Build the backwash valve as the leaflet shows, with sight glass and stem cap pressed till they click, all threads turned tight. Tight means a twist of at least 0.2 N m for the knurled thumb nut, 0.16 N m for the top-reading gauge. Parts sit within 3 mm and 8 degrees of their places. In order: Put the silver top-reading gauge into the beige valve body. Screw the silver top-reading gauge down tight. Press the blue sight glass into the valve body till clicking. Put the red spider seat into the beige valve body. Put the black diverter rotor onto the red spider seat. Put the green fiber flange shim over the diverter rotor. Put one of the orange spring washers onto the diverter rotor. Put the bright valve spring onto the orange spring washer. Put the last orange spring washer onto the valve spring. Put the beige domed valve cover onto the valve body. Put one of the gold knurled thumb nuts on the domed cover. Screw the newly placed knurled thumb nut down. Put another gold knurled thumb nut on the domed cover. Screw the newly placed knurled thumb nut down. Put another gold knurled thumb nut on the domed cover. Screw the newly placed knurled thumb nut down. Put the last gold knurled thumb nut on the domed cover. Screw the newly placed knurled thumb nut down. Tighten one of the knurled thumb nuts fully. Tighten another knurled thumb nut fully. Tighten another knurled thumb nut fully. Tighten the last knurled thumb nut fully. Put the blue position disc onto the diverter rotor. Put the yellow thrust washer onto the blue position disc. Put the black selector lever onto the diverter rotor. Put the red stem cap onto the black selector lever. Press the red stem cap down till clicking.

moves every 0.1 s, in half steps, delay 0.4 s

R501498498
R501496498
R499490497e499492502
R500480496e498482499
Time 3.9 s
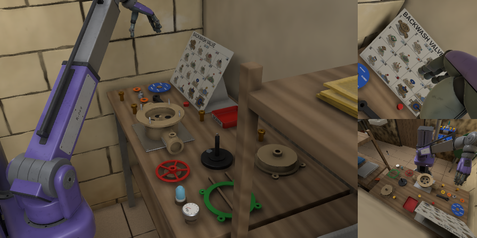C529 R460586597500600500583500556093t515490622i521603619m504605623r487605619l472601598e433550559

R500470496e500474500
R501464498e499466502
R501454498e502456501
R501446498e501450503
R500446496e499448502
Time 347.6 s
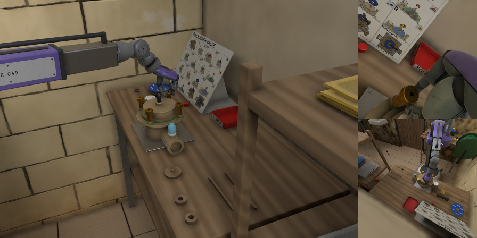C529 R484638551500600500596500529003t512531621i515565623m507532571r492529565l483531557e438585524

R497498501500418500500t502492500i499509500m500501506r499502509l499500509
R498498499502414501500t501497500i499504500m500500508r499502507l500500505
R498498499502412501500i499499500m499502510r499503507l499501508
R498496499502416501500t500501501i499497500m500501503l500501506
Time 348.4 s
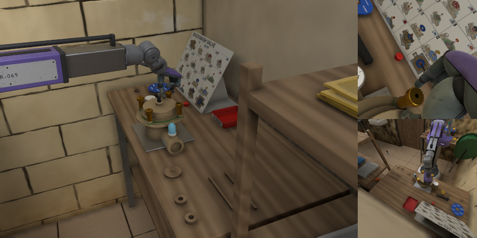C529 R483638552500600499550501587020t515520621i515576623m506534583r491531576l482531567e453585513

Rm500501501
Rt501504500i500496500
Rt501508500i500492500
Rt500510499i500490499
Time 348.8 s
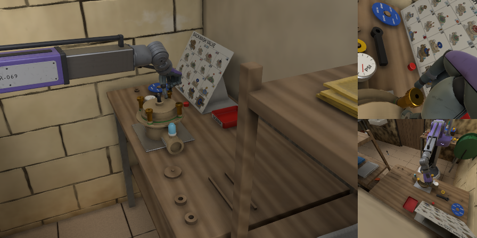C529 R483638552500600500535500594019t515521622i515574623m507535586r491532578l482532570e455585512

Rt500511499
Rt500504500i499500500
Rt501506498i501493499
Rt503522490i504475493m500499497r500499496l501500498
Rt505536480i508459483m500498496l501499496
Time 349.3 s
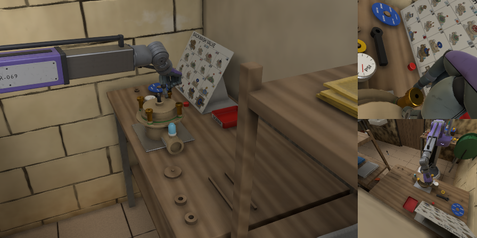C529 R483638552500600500535500594008t515528622i515567623m507536587r491532578l482532570e455585512

Rt506539477i509456479m500498496r500499496l502499496
Rt506540477i509456479m500498496r500499496l502499496
R499496497499512502500m500498496r500499496l501500496
R501496498499536502500m500499496r500499496l501499496
R502496496500556500500i509456478m500499496r500499496l501499496
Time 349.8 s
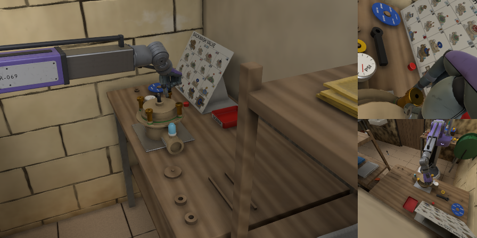C529 R483638552500600500535500594004t515531621i515565623m507534583r491531575l483531566e455585512

R503496497501562498500m500499496r500499496l501500497
R505498494501562498500t511539477i508456478m500499496r500499496
R506498492498564499500m500499496r500499496l500501499
R501496494498550499500t514539477i508457479m500499496r500500496l500501499
